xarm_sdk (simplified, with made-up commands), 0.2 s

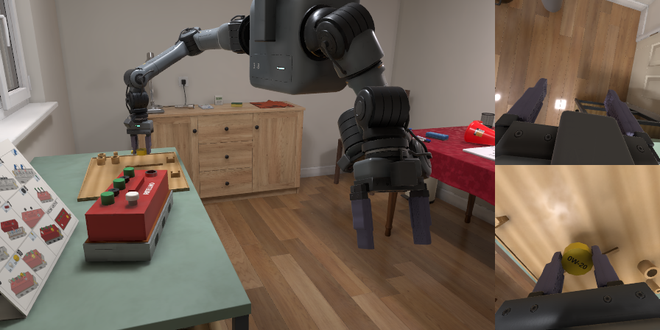R 345 -559 97, 0 0 -100, 87 -50 0, 44. L 221 595 227, 16 41 -90, 98 -19 9, 94. Base. Camera 666 942 511, -45 -84 -31, -88 47 1
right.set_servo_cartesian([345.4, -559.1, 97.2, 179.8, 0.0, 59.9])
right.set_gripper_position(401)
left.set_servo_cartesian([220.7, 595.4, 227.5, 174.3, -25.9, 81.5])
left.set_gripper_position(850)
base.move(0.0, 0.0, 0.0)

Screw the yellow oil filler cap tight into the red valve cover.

right.set_servo_cartesian([353.3, -508.9, 108.7, 179.8, 0.1, 69.0])
right.set_gripper_position(341)
left.set_servo_cartesian([220.8, 595.2, 227.4, 174.3, -25.9, 81.4])
base.move(0.2, 0.1, 0.0)
